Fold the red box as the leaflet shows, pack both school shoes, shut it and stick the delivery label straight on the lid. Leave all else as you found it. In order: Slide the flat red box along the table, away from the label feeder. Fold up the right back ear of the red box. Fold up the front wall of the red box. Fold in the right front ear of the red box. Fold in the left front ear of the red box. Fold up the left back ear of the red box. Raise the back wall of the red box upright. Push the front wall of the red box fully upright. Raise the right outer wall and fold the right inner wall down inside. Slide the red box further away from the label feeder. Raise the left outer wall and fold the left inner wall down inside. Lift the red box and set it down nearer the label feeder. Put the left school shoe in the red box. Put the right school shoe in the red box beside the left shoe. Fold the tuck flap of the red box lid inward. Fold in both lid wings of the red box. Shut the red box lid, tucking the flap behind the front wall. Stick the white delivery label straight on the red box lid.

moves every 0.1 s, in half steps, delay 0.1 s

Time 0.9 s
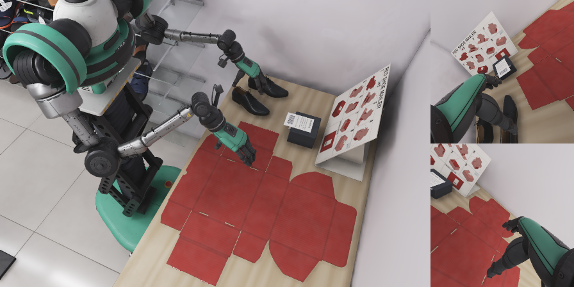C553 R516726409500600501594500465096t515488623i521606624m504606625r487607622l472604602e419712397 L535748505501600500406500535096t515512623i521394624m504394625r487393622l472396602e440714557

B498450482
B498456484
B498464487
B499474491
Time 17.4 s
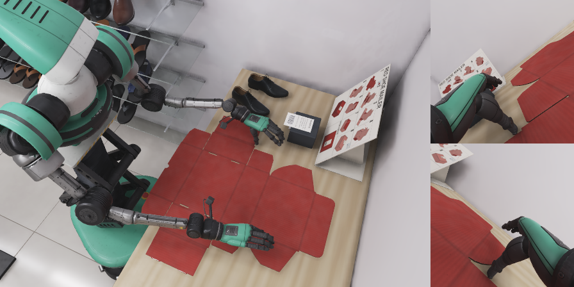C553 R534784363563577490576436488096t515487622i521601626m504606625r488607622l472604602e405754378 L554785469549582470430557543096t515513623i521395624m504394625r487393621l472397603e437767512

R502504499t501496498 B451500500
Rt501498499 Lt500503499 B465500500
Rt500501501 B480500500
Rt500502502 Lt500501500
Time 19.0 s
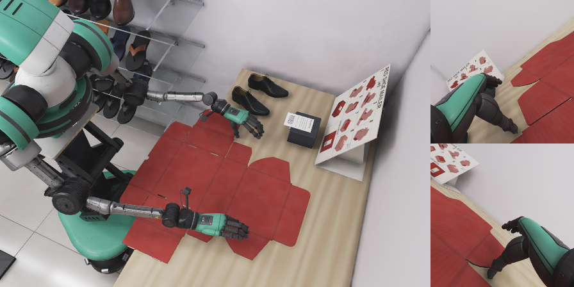C553 R517784370563577490576436488096t514489622i521600626m504605625r488604622l472605602e385754387 L537785476548583471430556544096t515511623i521395624m504394625r487393621l472397603e416766520

R499422490503500497500t501506502m500489500r500490499l500492504 L474428473503506503500t500501500
R471438489509502495500i500499499m500495500r500496500 L438450466508508512500e483506506
R439456487522506489500i500500499m500498500r500498500l500499501 L405476454515510520500e472512516
R417464485535508484500t500499500i500498500m500498500r500499500l500498501 L390486448519512525500
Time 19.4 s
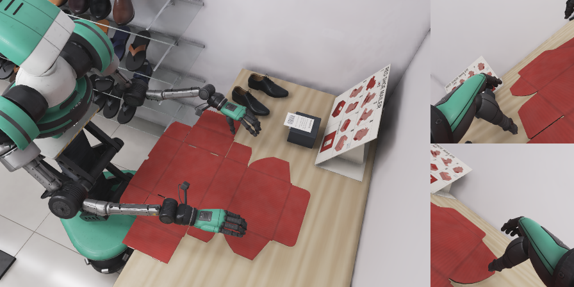C553 R515770368565576492574435484081t516498625i521593625m504593625r488594622l472597606e383753383 L530773470543586472429551548096t515512623i521395624m504394625r487393621l472397603e416767520

R402476484548510480500t500512502i500492501m500495500 L376500444523514530500
R395480482558514477500t499503499i500500501m500499500 L372506444526514534500
R397490482562516477500t499500499i500502500m500501500 L370516444527514535500e485504499
R406492485565516479500t500496498 L372524446526514534500e497498509
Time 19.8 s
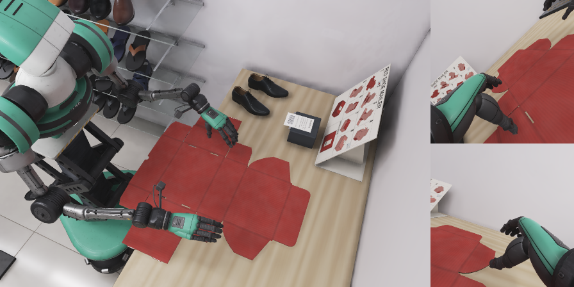C553 R496765365575565510562435456072t515503625i521590626m504590625r488593622l472593608e365764384 L504774460522596484426527561096t515512623i521395624m504394625r487393621l472397603e410769521

R427496489563516481500t500503500i500498499m500499500 L383532452523512530500e494500508
R446498490559514489500t501514501i500493500m500496500e455518536 L398538458519510525500
R472498492556512496500t500501500i500501500m500501500e478508518 L422542467513506519500
R489498493551510502500t500496499i500504500e497502503 L446544476508504510500
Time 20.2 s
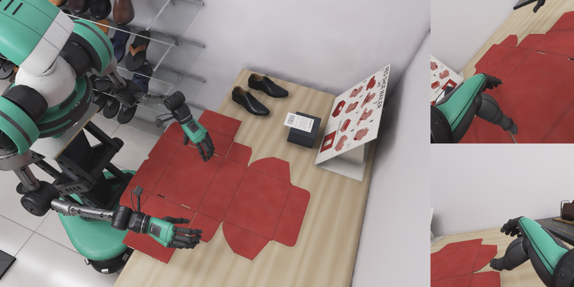C553 R482764364583548526550454427066t515508625i521587626m504589625r488593622l472593608e351770393 L481780451503600498427504569096t515512623i521395624m504394625r487393621l472397603e408770521

R501500496551510508500e510498499 L473554488
R503496497553508514500e514494485 L492558496
R505494496556506517500t500499500e517488469 L503548501
R506496494558506521500l500501500 L503530501
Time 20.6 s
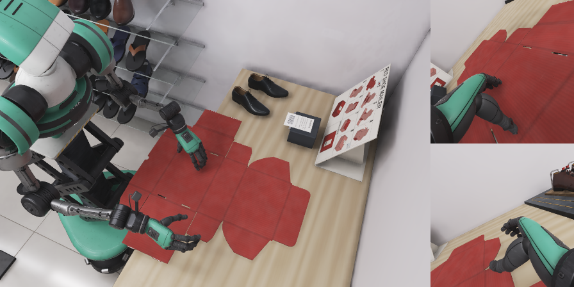C553 R482763363583541538547487413076t515501624i521592625m504592625r488593622l472593608e352770393 L476791449500600500428500569096t515512623i521395624m504394625r487393621l472397603e403771522

R508496491558506523500e537488484 L500512500
R508496493559504525500e541486484 L499508503499500498500
R508498493558504527500e536478463 L497506503498500494500
R508498493558502527500e538474462 L497506503497500491500
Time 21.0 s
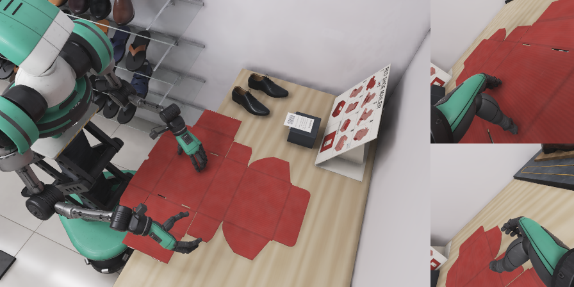C553 R483762363578535552543531415076t515501624i521592625m504592625r488593622l472594608e358767388 L477793449502600499428502569096t515512623i521395624m504393625r487393621l472397603e401771523

R506498494555502526500e541474472 L496504501493500485500
R506498494552502525500 L494504502492500482500
R508498497548502524500 L493504504491500480500
R507498496543500522500 L493504504491500478500
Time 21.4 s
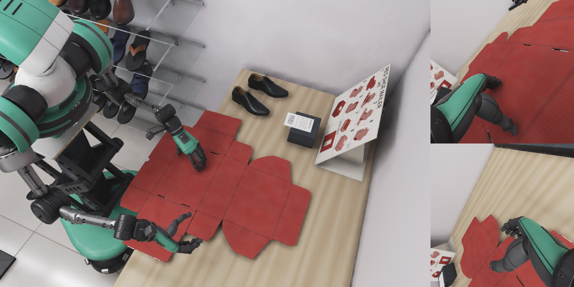C553 R484761362573526563533567434076t515501624i521592625m504592625r488593622l472594608e366762383 L476793449512599494429513569096t515513623i521395624m504394625r487393621l472397603e397771526

R507498496535500518500 L495506504491500478500
R505498496530502513500 L495506504491500480500
R504498499518502509500 L497506503492500482500
L497508503493500485500
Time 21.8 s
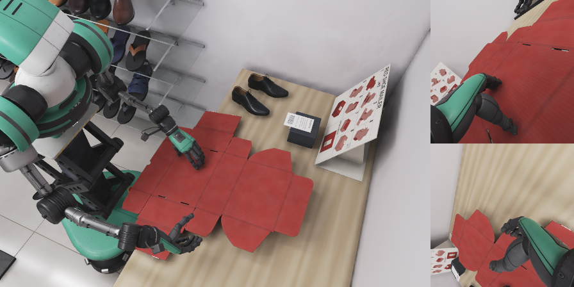C553 R485760362571517568525585453076t515501624i521592625m504592625r488593622l472594608e373758381 L475793449526596489432527568096t515512623i521395624m504393625r487393621l472397603e389771530

R500500500 L499508503495500491500
hold
hold
hold
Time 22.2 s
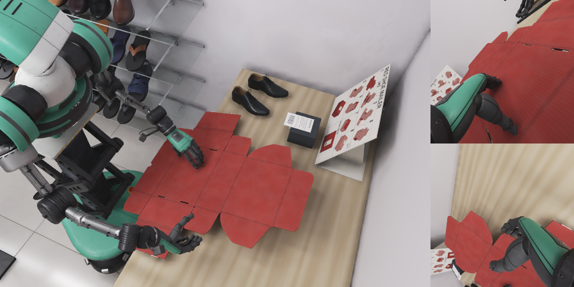C553 R485760362571517568524585453076t515501624i521592625m504592625r488593622l472594608e374758381 L475793450531594486433532567096t515512623i521395624m504393625r487393621l472397603e386771532

hold
Lm500501501
R502502499 Lt502499500
hold
L503508501t502499500
R502500499
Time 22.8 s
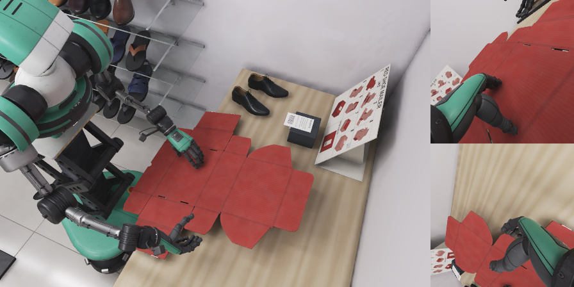C553 R485761362571518568524585453076t515501624i521592625m504592625r488593622l472594608e374758381 L475793450531594486433532567096t515513623i521395624m504393626r487393621l472397603e386771532

Lm500502500
hold
Lt502498501
hold
Lm500502500
hold
